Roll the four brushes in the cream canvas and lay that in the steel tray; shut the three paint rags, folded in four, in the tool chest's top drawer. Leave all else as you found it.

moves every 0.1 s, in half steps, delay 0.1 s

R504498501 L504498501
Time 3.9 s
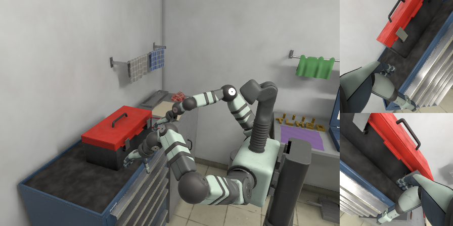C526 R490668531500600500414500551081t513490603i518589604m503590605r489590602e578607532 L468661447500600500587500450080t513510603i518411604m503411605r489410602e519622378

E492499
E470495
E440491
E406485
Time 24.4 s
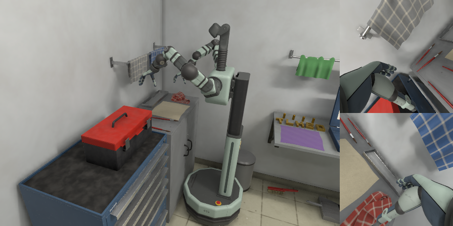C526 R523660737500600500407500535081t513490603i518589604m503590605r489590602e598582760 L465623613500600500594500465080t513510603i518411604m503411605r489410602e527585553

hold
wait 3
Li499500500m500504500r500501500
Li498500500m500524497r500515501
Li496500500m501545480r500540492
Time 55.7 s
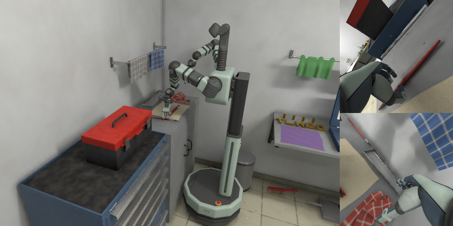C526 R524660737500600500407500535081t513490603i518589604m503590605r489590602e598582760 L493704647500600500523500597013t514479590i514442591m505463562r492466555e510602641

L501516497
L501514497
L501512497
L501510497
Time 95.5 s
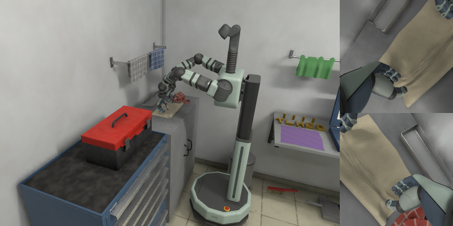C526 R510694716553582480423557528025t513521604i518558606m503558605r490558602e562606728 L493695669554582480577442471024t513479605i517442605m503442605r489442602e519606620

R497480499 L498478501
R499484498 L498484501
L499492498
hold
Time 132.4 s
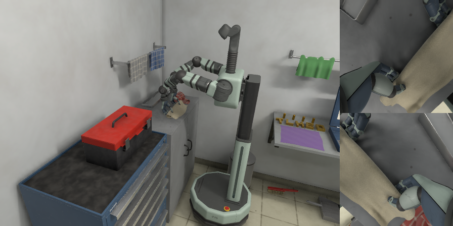C526 R521702710568567471438574525007t513529603i517548605m503550604r490554602e558611726 L504702670569567472562426474008t513473604i518452605m504452605r490447602e522614628

R501498497503500501500t500502500i500498500m500502501r500501500 L503498497501500502500t500502500i500498500m500498500r499498500
R501496497503500503500t500493501i500508501m500510501r499507501 L501496497501500504500t500509501i500490501m500490501r499492501
R499494498503500507500t500483502i500519501m500518501r500514500 L499494498503500507500t500516501i500481501m500481501r500486501
R498494501504500511500t500480501i500521500m500515501r500512500 L497494499504500511500t500517500i500481500m500484500
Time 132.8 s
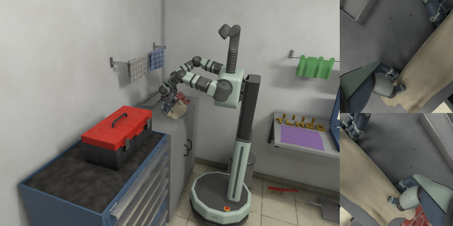C526 R521702710568568472437573526010t513528603i517549605m503552605r490556602e558611726 L504702670568568472563427474013t513475604i518449605m504449605r489444602e522614627

R496496501505500513500m500514501r500510500 L497494497507500512500m500485500r500489499
R496498501505500513500i500509499m500516500 L496496500507500512500i500490499m500484499r500494499
R494496502505500513500i501508500m500515500r500503500 L494498500505500513500i500491499m500485499
R496496500505500513500m500514500 L496498500505500513500i500492499m500488499
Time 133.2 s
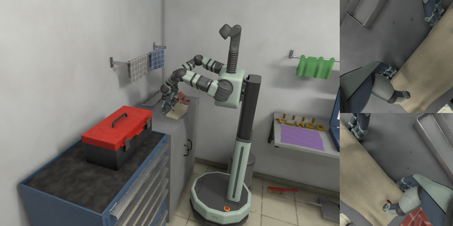C526 R520700710561575474431566529044t513509604i517567605m503565605r490570603e561609729 L504700670561575475569434471045t513491604i518433605m504434605r489430602e520610624

R500496500504500511500i500505500 L499496498505500513500m500491500
R502496499506500510500i500504500 L499496498504500511500i499495500
R499496498507500512500i500502500 L501496497506500510500
R499494498505500513500i500498500m500503500 L501494497507500512500i500500501m499498501e492496484
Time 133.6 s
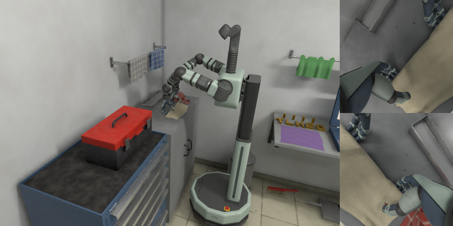C526 R519700711553582478425558531054t513508604i518574605m503576605r490571602e565606732 L502700671553582478575442469055t513492604i517426605m504424604r489429602e519606620

R501494497504500511500m500500501 L501494497505500513500i500502501m499501501
R503494497504500509500m500495500e508502510 L503494497504500509500i500504500m500506500
R503496497502500506500i500499500m500493500 L501494497502500506500m500507500
Ri500499500
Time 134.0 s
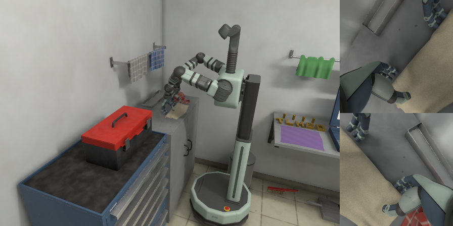C526 R518699710547586481420551533054t513508604i518571605m503577605r490571602e567605734 L502699671547586480579449467054t513492604i517427605m503424605r489429602e518605618

Rm500497500
hold
L503500497
R504496499501500504500 L503498497501500504500
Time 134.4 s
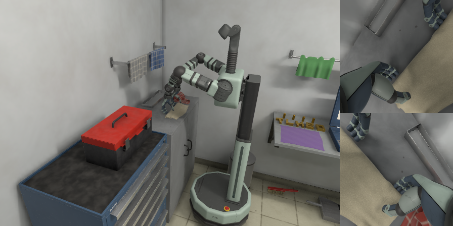C526 R518699710547586481420550533050t513508604i518571605m503571605r490571602e567606734 L502699671546586481580450467050t513492604i517429605m503429605r489429602e518605618

R504494499504500509500 L505496496505500509500
R505492496506500515500 L505492496508500514500
R507490495510500520500 L505488496508500521500
R507488495512500525500 L507486495509500524500
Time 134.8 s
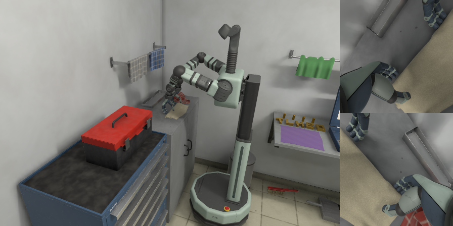C526 R519698711541590483417544534050t513508604i518571605m503571605r490571602e569605736 L502698671541590483583456465050t513492604i517429605m503429605r489429602e518603616

R507488495510500526500 L509488496512500525500
R509488496510500526500 L509490496512500525500
R511492496512500525500 L509492495512500525500
R510492494512502525500 L510492494512500525500
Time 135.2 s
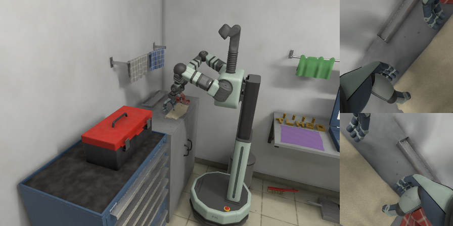C526 R519696710523597490410525537050t513508604i518571605m503571605r490571602e573602739 L503696670524597490589474463050t513492604i517429605m503429605r489429602e519599614

R510494494510502526500 L512492493512500525500
R510494494509500522500 L510494494509500524500
R509496495508500516500e500510504 L507496495507500519500
R507498497506500510500e500510504 L505498496504500511500
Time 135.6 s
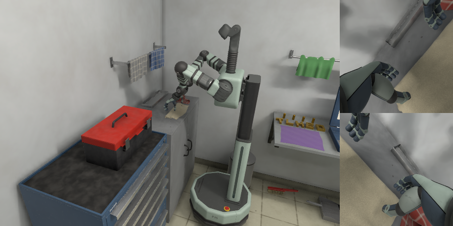C526 R521695710503600498408504538050t513508604i518571605m503571605r490571602e575602740 L505695670503600499592497461050t513492604i517429605m503429605r489429602e521596616

Re501502502
R501498497
hold
hold
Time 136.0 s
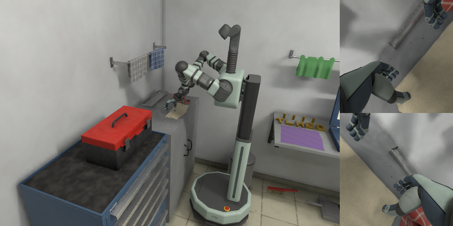C526 R521695710500600500408500538050t513508604i518571605m503571605r490571602e575603740 L504695670500600500592500461050t513492604i517429605m503429605r489429602e521596616

R498498490t500496500i500503500m500503500r500504500 L500494489
R495500483t500493500i500507500m500507500r500507500 L494490479500504500500
R492500473500498500500t500492500i500507500m500507500r500508500 L487486466500508500500
R489500466t500495500i500505500 L482482460500510500500
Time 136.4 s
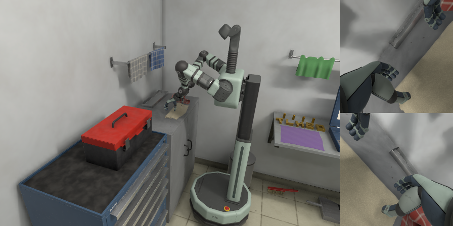C526 R521695708500600500408500538056t512505604i518574605m503574605r490574602e573602739 L504694668500600500592500460050t513492604i517429605m503429605r489429602e521595614

R487500462 L481480456502510499500
R487500462 L483480455502510499500e485490435
R488500464500498500500 L483480457500510500500e488492436
R488502464 L481480458500510500500e492492436
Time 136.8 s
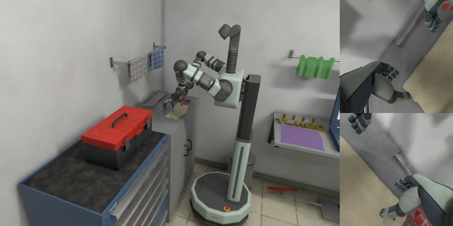C526 R517695700500600500407500537066t512500604i518578605m503578605r490579602e566602731 L499690658500600500588500453050t513492604i517429605m503429605r489429602e518591598

R489502466 L482480460500510500500e496492435
R489500466 L483480457500510500500e498494434
R489500466 L481478458500510500500e501496435
R490500468500498500500 L482480460500510500500e504498438
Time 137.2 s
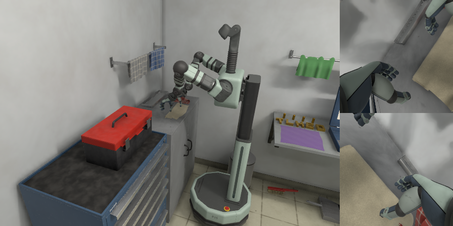C526 R515696694500600500407500537066t512500604i518578605m503578605r490579602e561602726 L496686650500600500585500447050t513492604i517429605m503429605r489429602e517589587

R492500473 L487484466500508500500e505500451
R495500481 L491488478e503500464
L496492491500502500500
L501498497
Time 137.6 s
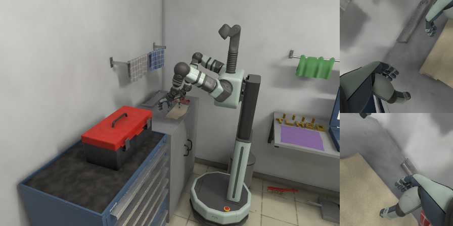C526 R513696688500600500407500536066t512500604i518578605m503578605r490579602e558603721 L492683643500600501582500442050t513492604i517429605m503429605r489429602e519588576

R503498501
hold
R502498499
hold
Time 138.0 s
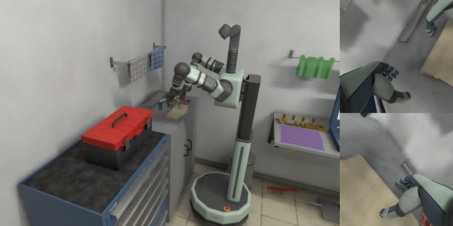C526 R512696687500600500407500536066t512500604i518578605m503578605r490579602e558603721 L492682642500600500581500442050t513492604i517429605m503429605r489429602e519589575

hold
R501498502
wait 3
R504502500t500499500i500501500m500501500r500501500
R504508500
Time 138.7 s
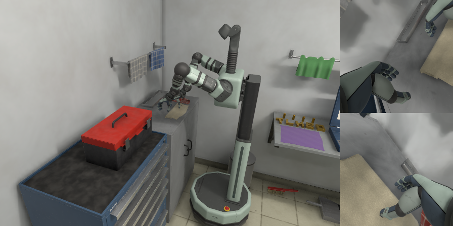C526 R512696688500600500407500536066t512500604i518578605m503578605r490579602e558603721 L492682642500600500581500442050t513492604i517429605m503429605r489429602e519589575

R504514499
R504518499
R504520499
R504518500
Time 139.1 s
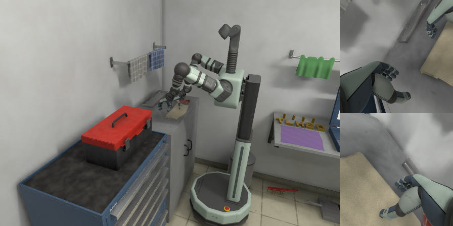C526 R513699688500600500407500536068t512499604i518579605m503579605r490580602e557605721 L492682642500600500581500442050t513492604i517429605m503429605r489429602e519589575

R504516500
R504514499
R504510499
R502506499
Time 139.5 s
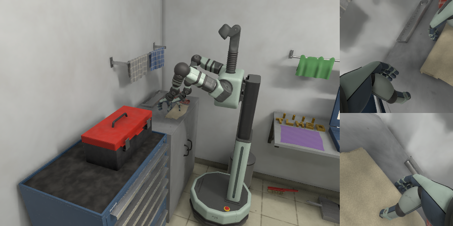C526 R513703688500600500407500536068t512499604i518579605m503579605r490580602e556608720 L492682642500600500581500442050t513492604i517429605m503429605r489429602e519589575

R502504499
R503504501
R503502501
hold
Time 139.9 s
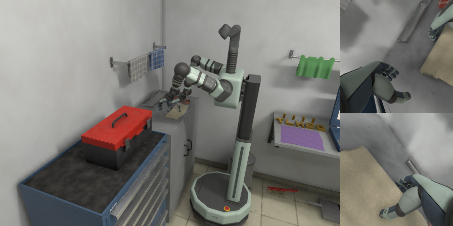C526 R513704687500600500407500536068t512499604i518579605m503579605r490580602e556609720 L492682642500600500581500442050t513492604i517429605m503429605r489429602e519589575

Rm500501500
hold
hold
hold
hold
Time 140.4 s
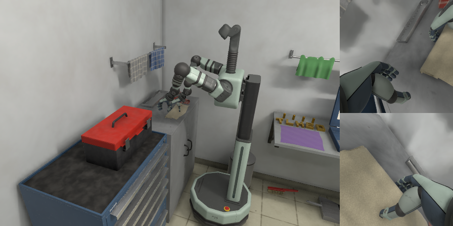C526 R513704687500600500407500536068t512499604i518579605m504579605r490580602e556609720 L492682642500600500581500442050t513492604i517429605m503429605r489429602e519589575

Rm499501501
R504500500
hold
R503502501m500501500
R503502501500500500500
Rt500504500i500497500m500498500r500497500
Rt500507500i500493500m500494500r500494500
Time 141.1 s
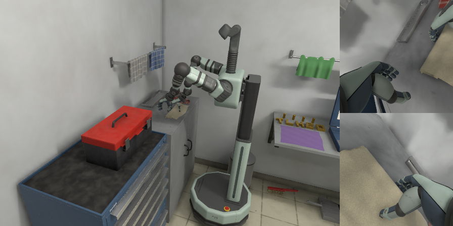C526 R513704687500600500407500536068t512499604i518579605m503580605r490580602e556609720 L492682642500600500581500442050t513492604i517429605m503429605r489429602e519589575

Rt500510500i500490500m500490500r500491500
Rt500511500i500489500m500488500r500490500
Rt500512500i500489500m500488500r500489500
Rt500499500i500488500m500488500r500489500
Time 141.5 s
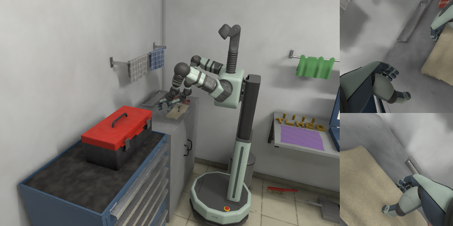C526 R513704688500600500407500536051t512507604i518570605m503571605r490571603e556609720 L492683642500600500581500442050t513492604i517429605m503429605r489429602e519589575

Ri500498500m500488500r500488500
Ri500505500m500489500r500489499
Rm500490500r500489499
Rt500502500i500497500m500499500r500497500
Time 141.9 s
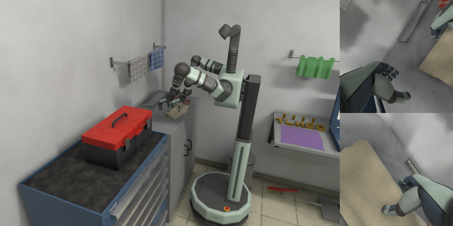C526 R513704688500600500407500536044t512506604i518567606m503557605r489558602e556609720 L492682642500600500581500442050t513492604i517429605m503429605r489429602e519589575

Rt500507500i500492499m500502499
Rt500511500i500490499m500502499r500501500
Rt500511499i500492499m500499499r500499500
Rt501509499i500494499m500497500r500497500
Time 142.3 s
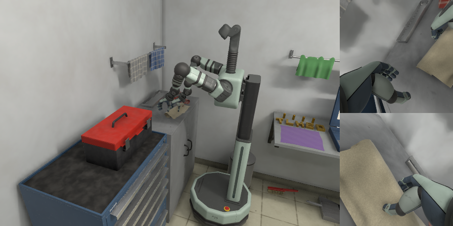C526 R513704687500600500407500536032t512514604i518559605m503557604r489556602e556609720 L492682642500600500581500442050t513492604i517429605m503429605r489429602e519589575

Rt501507499i500495500m500496500r500495500
Rt500506500i500496500m500496500
Rt500505500i500496500m500496500r500496499
Rt500506499i500495499m500496499r500496499
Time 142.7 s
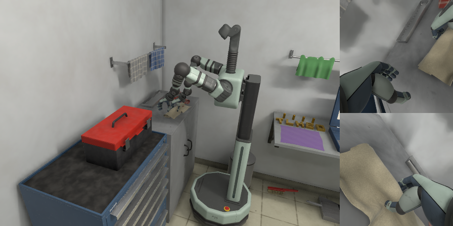C526 R513704688500600500407500536024t513518604i518555605m503553605r489551602e556609720 L492682642500600500581500442050t513492604i517429605m503429605r489429602e519589575

Rt500507499i500495499m500495499r500496500
Ri499495499
Rr500497500
Rt500508498i500495499m500496499
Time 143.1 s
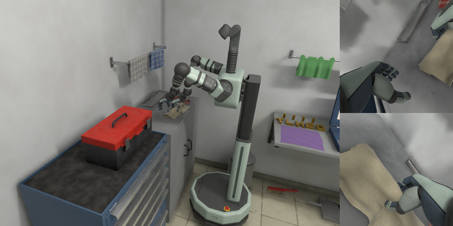C526 R513704688500600500407500536022t513518604i518553605m503551605r489548603e556609720 L492682642500600500581500442050t513492604i517429605m503429605r489429602e519589575

Ri500495499m500496499
Rr501498499
Rt500509499
Ri500495499
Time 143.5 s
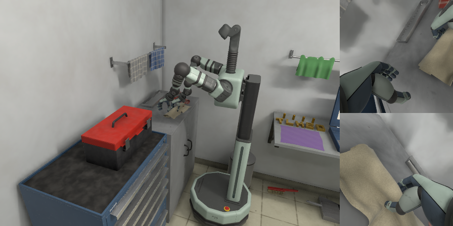C526 R513704688500600500407500536022t513517604i518553605m503550605r490547602e556609720 L492682642500600500581500442050t513492604i517429605m503429605r489429602e519589575

Rm500496499
hold
Rt500510498
Ri500494499m501496499
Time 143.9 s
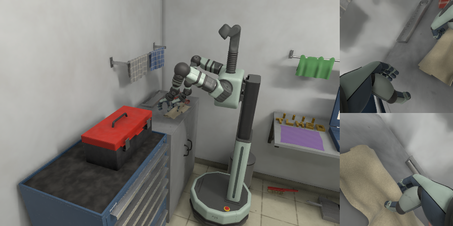C526 R513704688500600500407500536022t513517604i518553605m503550605r490547602e556609720 L492682642500600500581500442050t513492604i517429605m503429605r489429602e519589575

hold
hold
hold
hold
hold
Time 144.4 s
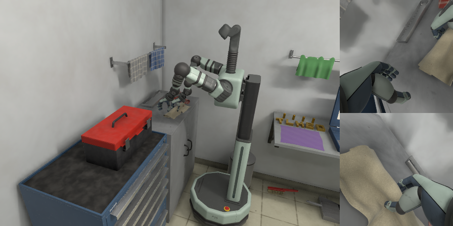C526 R513704688500600500407500536022t513517604i518552606m504550605r490547602e556609720 L492682642500600500581500442050t513492604i517429605m503429605r489429602e519589575

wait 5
R502498499
R502494499
R502490499e502504506
R501486502e505498507
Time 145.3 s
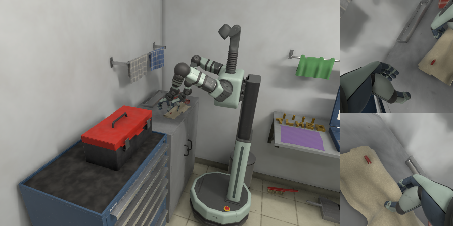C526 R513703688500600500407500536021t513517604i518552605m504550605r490547602e556608721 L492683642500600500581500442050t513492604i517429605m503429605r489429602e519589575

R501484502t500511498m500495498e503494501
R501484502t500509499m500496499
R502486499t500506499i499497499m500497499
R502484499t500506499i499497499m500497500
